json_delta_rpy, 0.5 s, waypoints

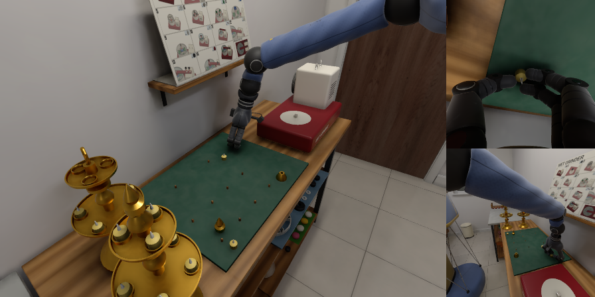R 871 -547 798, 18 15 -97, -29 95 9, 9, tips 0 -19 159, 15 17 160, -15 9 159. Base. Camera 421 186 1373, 47 -67 -57, -84 -55 -5

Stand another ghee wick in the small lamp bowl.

{"arm": {"position": {"x": 0.3, "y": 5.1, "z": 36.7}, "rotation": {"roll": -0.2, "pitch": 0.1, "yaw": 0.0}, "grip": 0.00, "thumb": {"thumb_x": 0.0, "thumb_y": 2.8, "thumb_z": -1.2}, "index": {"index_x": 0.0, "index_y": -4.9, "index_z": -2.1}, "middle": {"middle_x": 0.0, "middle_y": -0.9, "middle_z": 0.0}}}
